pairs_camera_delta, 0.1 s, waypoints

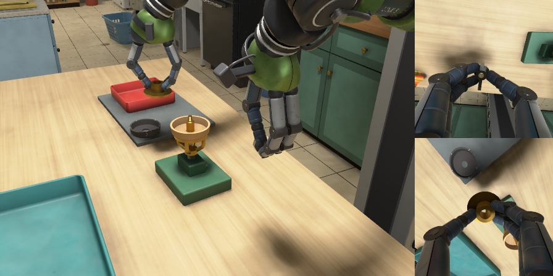R -110 -122 848, 0 88 48, 100 1 -3, 22, tips 0 -19 144, 12 19 146, -12 20 146. L 84 4 567, 1 87 49, -44 -44 79, 9, tips 0 11 145, 12 -15 147, -12 -15 147. Base. Camera 1292, -1 -87 -49

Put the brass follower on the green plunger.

R: position x=+40 y=+20 z=-67 rotation rx=+0.7 ry=-0.3 rz=-0.4 grip=-14 thumb thumb_x=+0 thumb_y=+8 thumb_z=-3 index index_x=+0 index_y=-8 index_z=-2 middle middle_x=+0 middle_y=-7 middle_z=-2 | L: position x=+1 y=-1 z=+0 rotation rx=-0.1 ry=+0.1 rz=+0.5 grip=-9 thumb thumb_x=+0 thumb_y=-9 thumb_z=-4 index index_x=+0 index_y=+8 index_z=-3 middle middle_x=+0 middle_y=+8 middle_z=-3 | base forward=+0 left=+0 turn_left=+0.0
